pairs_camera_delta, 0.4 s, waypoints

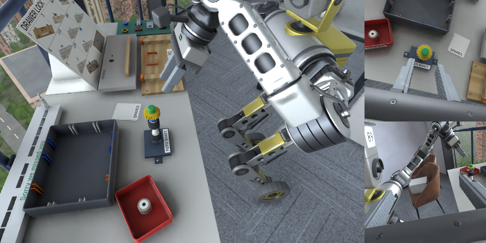R 63 -506 731, 24 78 -58, -97 21 -12, 110. L -36 -93 503, -50 63 60, -17 -75 64, 36. Base. Camera 564, -1 -65 -76

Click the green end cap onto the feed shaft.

R: position x=-1 y=+0 z=+0 | L: position x=+28 y=-16 z=-13 rotation rx=-0.8 ry=-3.0 rz=+2.4 grip=+45 | base forward=+0 left=+0 turn_left=+0.0
